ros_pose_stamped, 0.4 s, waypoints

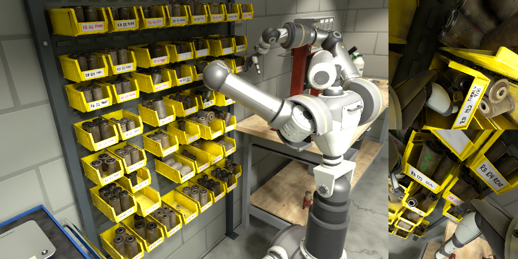R 546 -26 1334, 0 0 -100, 100 0 0, 81, tips 13 -10 103, 18 89 104, 3 90 105, -11 90 102, -24 88 86. L 657 220 1191, 9 35 -93, -100 3 -8, 10, tips 13 -23 104, 13 -54 105, 5 -37 61, -8 -34 54, -18 -33 49. Camera -467 989 1619, 78 -50 -39, -56 -83 -5
right_pose: {position: {x: 0.5458, y: -0.0259, z: 1.3336}, orientation: {x: -0.707, y: -0.707, z: 0.000, w: 0.000}}
right_gripper: {position: 0.0806}
right_thumb: {thumb_x: 0.0125, thumb_y: -0.0103, thumb_z: 0.1033}
right_index: {index_x: 0.0178, index_y: 0.0890, index_z: 0.1043}
right_middle: {middle_x: 0.0033, middle_y: 0.0896, middle_z: 0.1053}
right_ring: {ring_x: -0.0106, ring_y: 0.0899, ring_z: 0.1022}
right_little: {little_x: -0.0237, little_y: 0.0878, little_z: 0.0858}
left_pose: {position: {x: 0.6572, y: 0.2201, z: 1.1908}, orientation: {x: -0.690, y: 0.700, z: 0.097, w: 0.157}}
left_gripper: {position: 0.0102}
left_thumb: {thumb_x: 0.0128, thumb_y: -0.0227, thumb_z: 0.1041}
left_index: {index_x: 0.0130, index_y: -0.0541, index_z: 0.1048}
left_middle: {middle_x: 0.0054, middle_y: -0.0369, middle_z: 0.0612}
left_ring: {ring_x: -0.0079, ring_y: -0.0339, ring_z: 0.0544}
left_little: {little_x: -0.0179, little_y: -0.0329, little_z: 0.0494}

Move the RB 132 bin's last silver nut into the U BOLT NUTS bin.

right_pose: {position: {x: 0.5457, y: -0.0260, z: 1.3337}, orientation: {x: -0.707, y: -0.707, z: 0.000, w: 0.000}}
left_pose: {position: {x: 0.6578, y: 0.2173, z: 1.2008}, orientation: {x: -0.701, y: 0.680, z: 0.063, w: 0.206}}
left_gripper: {position: 0.0000}
left_thumb: {thumb_x: 0.0137, thumb_y: -0.0350, thumb_z: 0.1009}
left_index: {index_x: 0.0148, index_y: -0.0434, index_z: 0.1017}
left_middle: {middle_x: 0.0054, middle_y: -0.0369, middle_z: 0.0568}
left_ring: {ring_x: -0.0078, ring_y: -0.0336, ring_z: 0.0505}
left_little: {little_x: -0.0169, little_y: -0.0329, little_z: 0.0466}
